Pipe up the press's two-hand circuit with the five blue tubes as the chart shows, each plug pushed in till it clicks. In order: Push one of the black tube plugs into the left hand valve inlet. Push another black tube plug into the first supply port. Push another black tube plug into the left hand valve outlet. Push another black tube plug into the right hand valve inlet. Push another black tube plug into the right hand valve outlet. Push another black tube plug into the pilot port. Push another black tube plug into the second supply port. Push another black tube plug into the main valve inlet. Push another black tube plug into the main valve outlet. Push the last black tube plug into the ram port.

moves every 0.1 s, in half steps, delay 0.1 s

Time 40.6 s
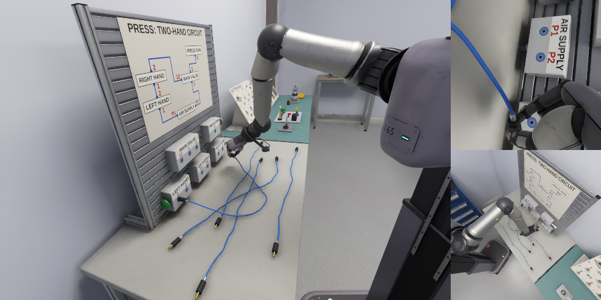C526 R498605445481582553406501466002t513529604i515549606m506538552r492536547e532500403

R468498397500424500500
R462500396500426500500
R459502398499428498500
R453504410499436498500
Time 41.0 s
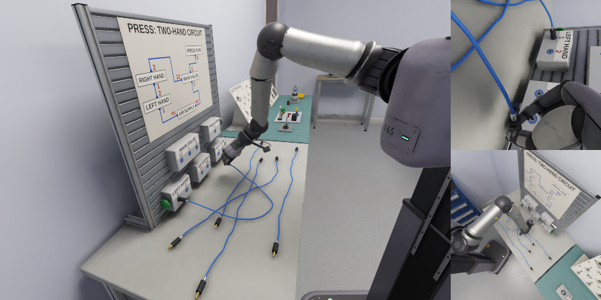C526 R491605427460582540430501429002t513529604i514549605m506538552r492536547e531500400

R452506429497448500500t503521491i504479490
R454506455498464501500t503519492i503480491
R462506479500478500500t503516494i503483493
R476502491500488500500t502510497i502489496
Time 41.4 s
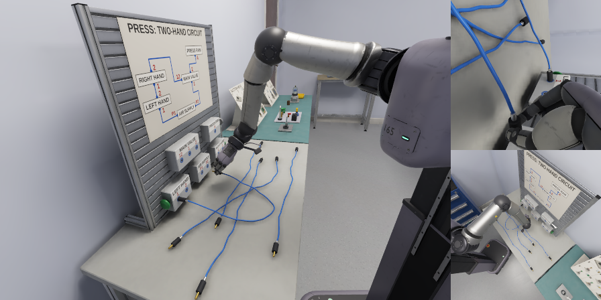C526 R482606414450583525457500410002t514528604i513549605m506538552r492536547e529503396

R489500496
hold
hold
hold
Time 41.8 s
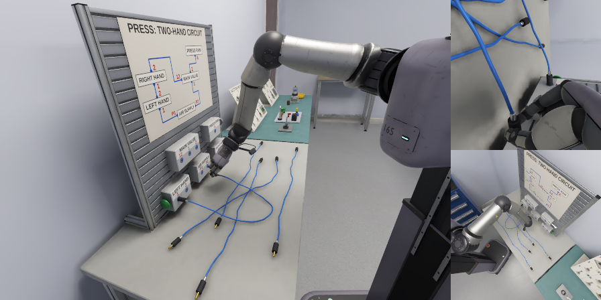C526 R479607413448583522462500408003t514527604i514549605m506538552r492536547e528504396

hold
R492496503499496498500
R485494506498490497500
R477496509
R476496508
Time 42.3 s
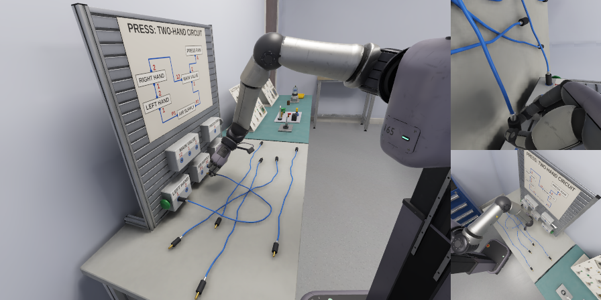C526 R477606414449584519464500407003t514527604i514549605m506538552r492536547e528505396

R479498506
R484496505
R488498504
R492498503
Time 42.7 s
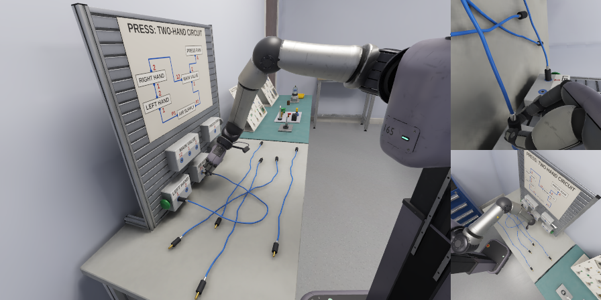C526 R474606415449584518466500406003t514527604i514549605m506538552r492536547e528507397

hold
hold
Rt500512496
hold
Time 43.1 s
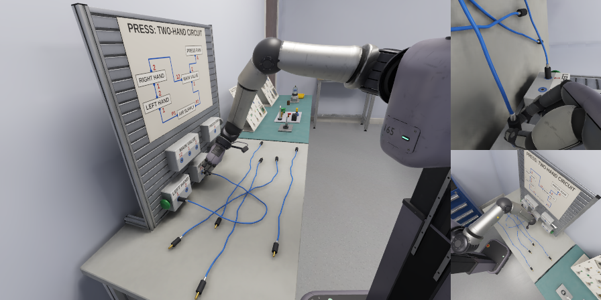C526 R473606416449584518466500406003t514527604i514549605m506538552r492536547e528508397

hold
hold
hold
hold
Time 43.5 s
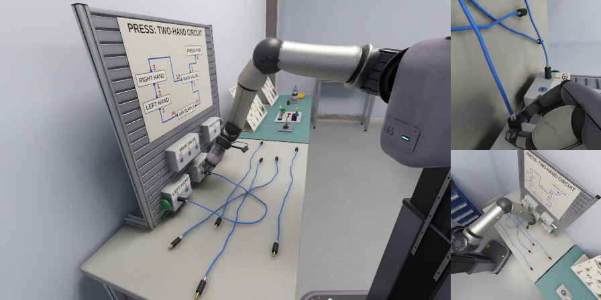C526 R473606416449584518466500406003t513528604i514549605m506538552r492536547e528508397

R496498501
R490498503t501510497i501491497
R486498505
R484498505t501511496i501489496
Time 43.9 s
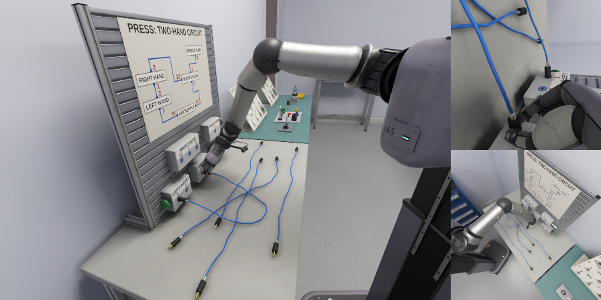C526 R472606416449584518466500406003t514528604i514549606m506538552r492536547e528508397

Rt500512496i501488496
R491500502t500514496i502487495
Rt500515495i503485494
Rt500515495i503484494
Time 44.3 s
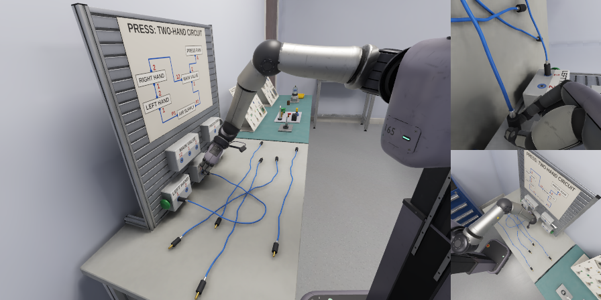C526 R471606416449584518466500406003t515528604i514549606m506538552r492536547e527509397

hold
Rt499515495
Ri501485494
Rt499507498i500493498
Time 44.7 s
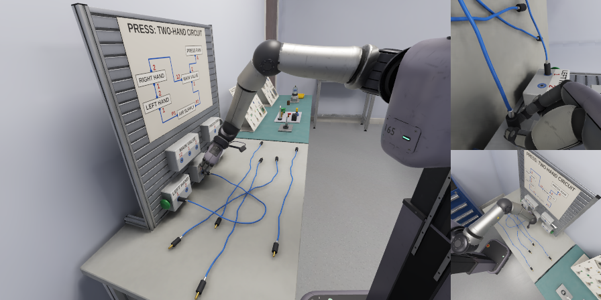C526 R471606417449584518466500406003t515528604i515549606m506538552r492536547e527509397

R497500500t500499500i501500500
R505500496t500498500i501502500
R517502492t500497500i500503500
R530504487500504500500
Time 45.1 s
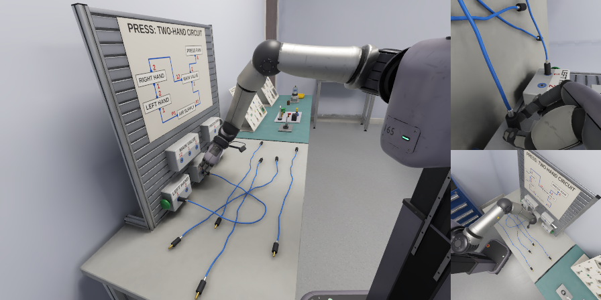C526 R471606417449584519466500406006t516526604i515551606m506538552r492536547e527509397

R541502482501506502500
R537500483t499501500i499502500m500499504r500499503
Rt498500500m500499505r500499504
Ri499501499m500500506r500500505
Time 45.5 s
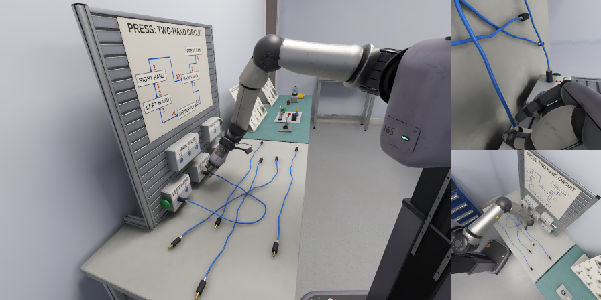C526 R477607414449583520463500407007t515525604i514553606m506537554r492535548e528506397

R503500498t498500500m500500505r500499505
Rm500500504r500499504
Ri499500500m500499503r500499503
Rm500500502
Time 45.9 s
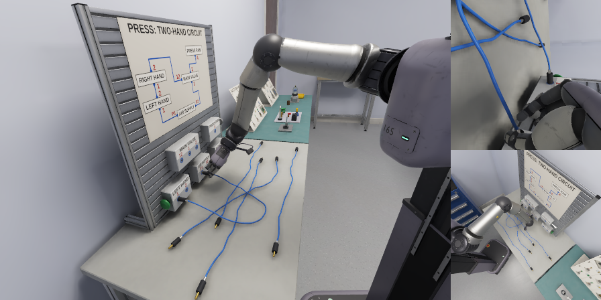C526 R477607414449583520463500407007t513525604i513554605m506536561r492534554e528506396

Rr500500501
Rt500504500i501496500
hold
Rt500504500i501495500
Rt500504500i500496500
Rt500502499i500498499
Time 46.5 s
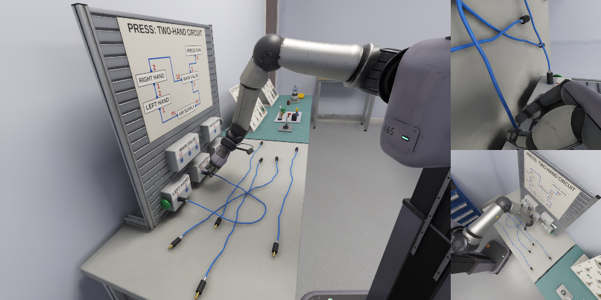C526 R477607414449583520463500407002t513529604i514550605m506537562r492534555e528506396

Rt501507498i501493498m500500499r500500499
Rt500502499i500498499m499500500r500499500
Rt500506498i501494498m500500499r500500499
Rt501512496i502489496m500500497r500500498
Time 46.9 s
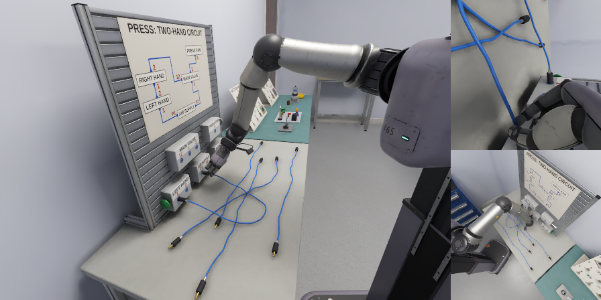C526 R477607414449583520463500407000t513532603i514545604m505537561r492534554e528506396

Rt501513495i502488495
R497498500r500500498
R491498502m500500497r500500498
R484496505r500500498
R479496508r500500498
R473496510m500500497r500500498
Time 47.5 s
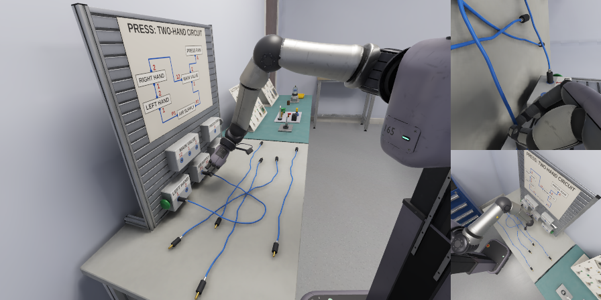C526 R477607414449584520463500407000t513533603i514545604m506537557r492534551e528507397

R470498513r500500498
R470498513r500501498
Rm500501498r500501498
hold
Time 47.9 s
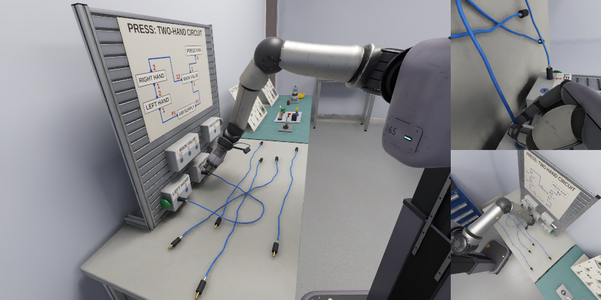C526 R474607415449584520463500407000t514533603i514545604m506537554r492534549e528508397

Rr500501499
Rr500501499
hold
R484496505
R497496500t499505498i500495498m500500502r500499502
R510494493501502502500t498495501i499505501m500499505r500499504
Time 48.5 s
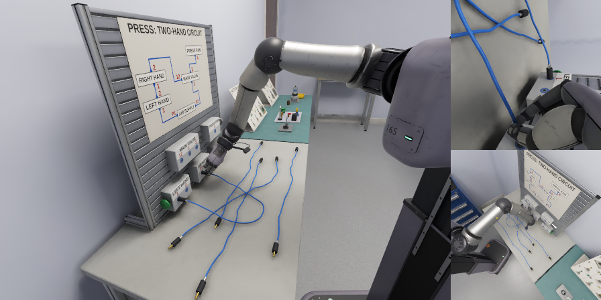C526 R474607415450584520463500407000t515533603i514545604m506538553r492536547e528508397

R516482488499508496500t498489501i498511501m500499505r500498508
R518470481494518489500t498488501i498513501m500499507
R525462469488532477500t499491501
R527462455482544469500i500504500m500500504
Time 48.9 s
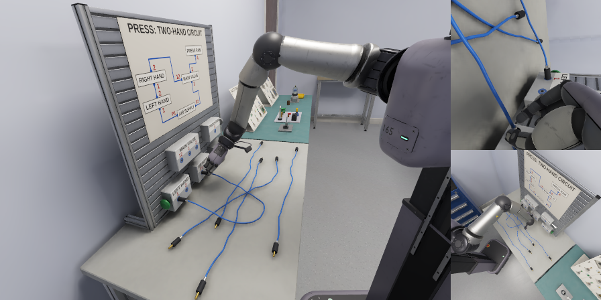C526 R476605414452585521459500409008t513525604i513554605m506537559r492534554e528504395

R523472448475552463500t500499500
R518482447473556463500i500499500
R515492449469558465500
R513498450468558467500
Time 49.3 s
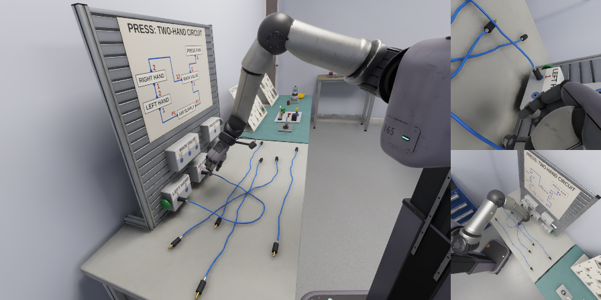C526 R481600407475595520435499424013t513521604i513558605m506537562r492534555e530495389

R513502450463558470500
R511502452461558474500
R513506453459558478500
R512508456458556481500
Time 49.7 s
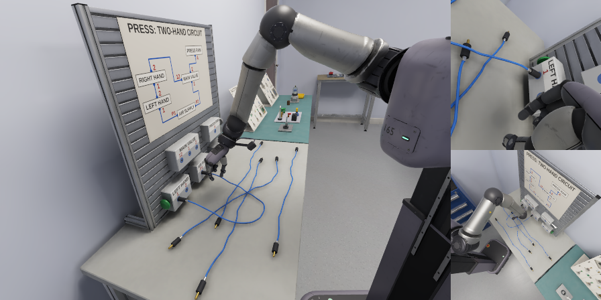C526 R483601398497600503413499450013t513521604i513557605m506537562r492534555e531492388

R512510456456556485500
R514510455454556489500
R514512452452556493500
R514516452452556496500
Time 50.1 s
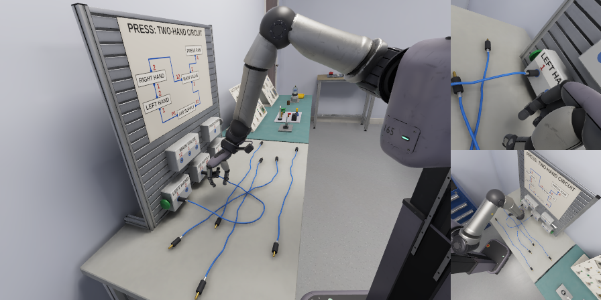C526 R485602390503597478402499482013t513521604i513557605m506537562r492534555e532493392

R513520450453558500500
R512524449455556503500
R510526453462550506500
R507526460469540508500
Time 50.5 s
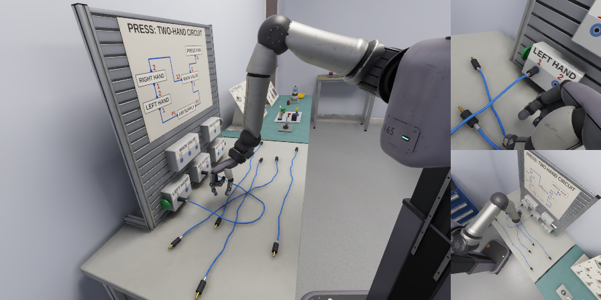C526 R487605380492587452401500516013t513521604i513557605m506537562r492534555e531497395

R505524469478528507500
R502520479486518505500
R500512487492510503500
hold
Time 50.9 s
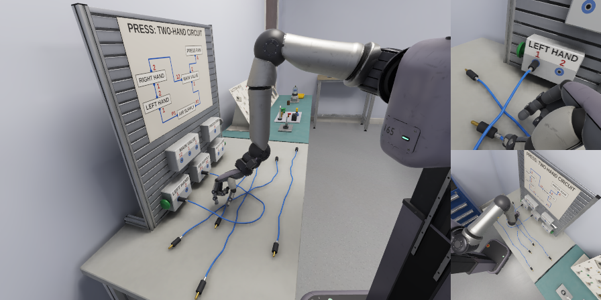C526 R487609375479579442406500534013t513521604i513557605m506537562r492534555e528504396

hold
R500498497
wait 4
R500500497
hold
hold
hold
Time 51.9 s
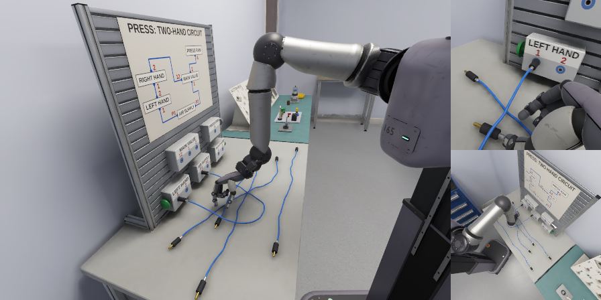C526 R487610374477577441407500536013t513521604i513557605m506537562r492534555e528505396

R502510496502498499500
R500522493502496499500
R496534485
R493536478
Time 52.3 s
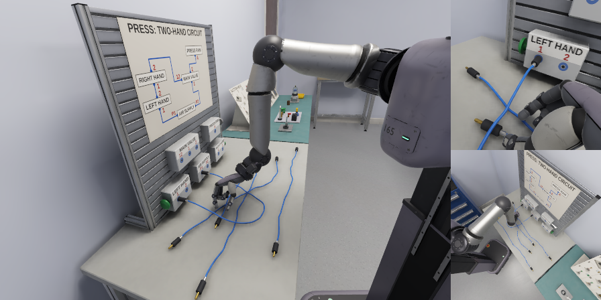C526 R487613373478578441406500535013t513521604i513557605m506537562r492534555e527507395

R493532470
R491522467
R490514470
R493508473
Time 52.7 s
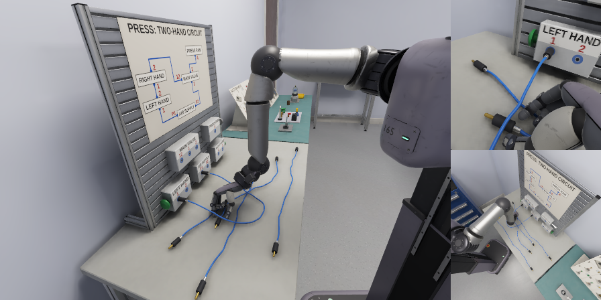C526 R485618369478578441406500535013t513521604i513557605m506537562r492534555e526512393

R496504481
Rt500501500
Rt500506499i501494499m500500499r500500499
Rt501511497i502489497m500500497r500500497
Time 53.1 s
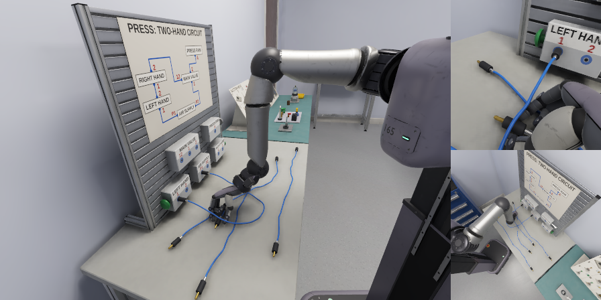C526 R484619366478578441406500535012t513522604i513557605m506537562r492534555e525514391

Rt501514496i502486496
Rt499495501i499505501m499500501r500500501
Rt499492502i499508502
Rt498491502i498509502m500500502
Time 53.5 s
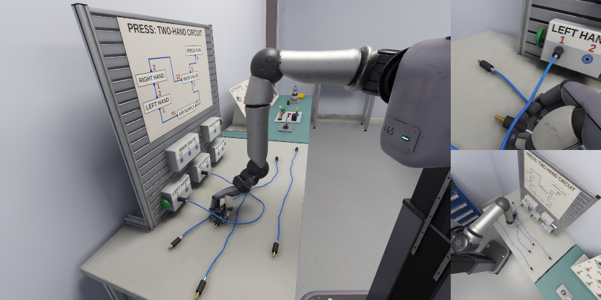C526 R484619366478578441406500535005t514527603i513552604m505537561r492534554e525514390

R503500500t498493502i499507502m500500501r500500501
R501502502t498495501i499506501
Rt498496501
hold
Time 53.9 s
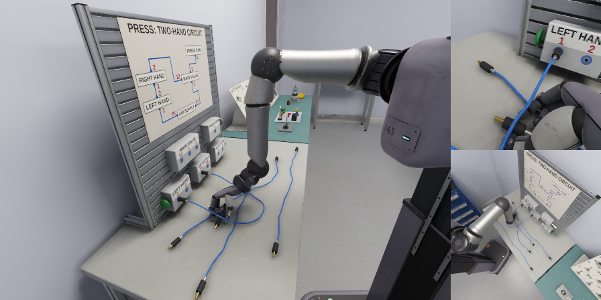C526 R484618366478578441406500535015t513520605i513558606m505537562r492534555e525513390

Rt498498500i499502500
hold
Rt497499500i499501500
Rt499506500i500494500
Rt499507500i500493500
Rt499508499i500492499
Rt499508499i501491499
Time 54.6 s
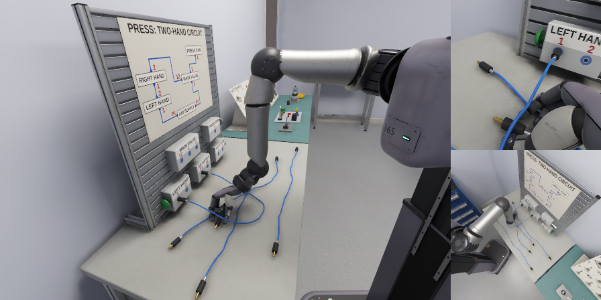C526 R484618366478578441406500535012t514522605i513557606m505537562r492534555e525514391

Rt499507499
Ri501495500
Rt499507498i501493498
Rt500517494i502483494m500500498r500500498
